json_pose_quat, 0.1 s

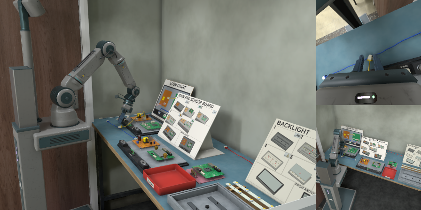R 442 66 874, -47 2 -88, 37 91 -18, 28. Base. Camera -392 -1655 1431, 54 81 -23, 83 -55 0
{"arm": {"position": [0.442, 0.066, 0.874], "rotation": [0.240, -0.206, -0.948, 0.041], "gripper": 0.028}, "base": [0.000, 0.000, 0.000]}

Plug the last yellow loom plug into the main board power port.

{"arm": {"position": [0.453, 0.069, 0.873], "rotation": [0.292, -0.310, -0.902, 0.074], "gripper": 0.026}}
